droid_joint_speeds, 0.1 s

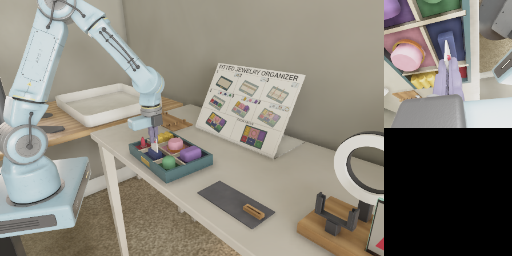R joints -37 22 -36 126 11 45 37, 443 53 92, -1 1 -100, -90 -44 0, 2. Torso joints 404. Camera 443 -840 481, 13 92 -37, 99 -16 -5

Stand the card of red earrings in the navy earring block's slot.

[0.02, 0.04, 0.05, 0.05, 0.08, -0.10, 0.00, 1.00, 0.000]
